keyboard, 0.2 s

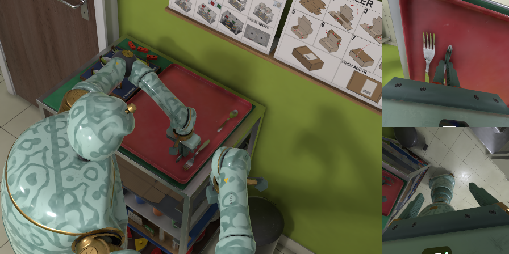R 151 1074 646, 0 100 0, 26 0 -97, 110. L 66 1336 1045, 7 99 11, -82 -1 57, 8. Base. Camera 2225, 5 75 66, 100 -7 0

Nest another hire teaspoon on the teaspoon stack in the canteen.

L> r11 x3
